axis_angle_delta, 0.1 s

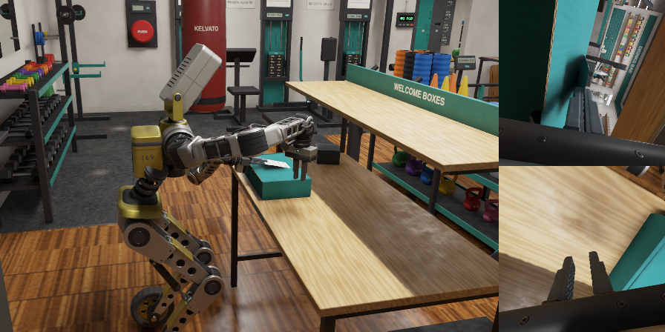R 477 -251 141, 0 0 -100, -61 80 0, 21. L 426 48 104, 98 -1 -18, 18 0 98, 0. Base. Camera -114 -1794 750, 24 91 -33, 97 -24 2

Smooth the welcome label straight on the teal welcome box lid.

left position: -0.2 0.1 -0.7; rotation: -0.10 0.98 0.18 0.5; gripper: 0.0
base: 0.0 0.0 0.0
